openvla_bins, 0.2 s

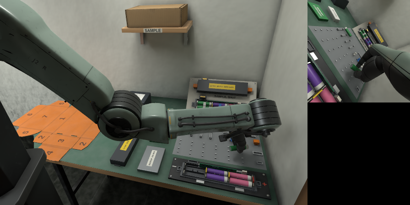R 302 154 714, 27 80 54, -5 -55 84, 3, tips 19 40 148, 21 71 150, 8 53 80, -13 49 71. Base. Camera 578, -6 -86 -51

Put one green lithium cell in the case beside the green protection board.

108 127 120 128 138 134 0 128 128 128 128 128 128 128 128 128 128 129 127 128 128 128
